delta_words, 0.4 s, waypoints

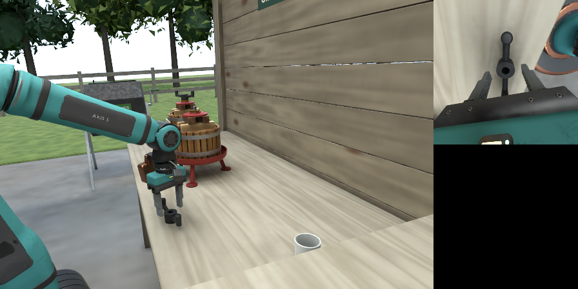R -165 411 807, 0 100 0, -71 0 -70, 64. Camera 457, -1 26 96, 100 5 0

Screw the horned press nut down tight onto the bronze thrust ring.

R down 26 tipaway 0
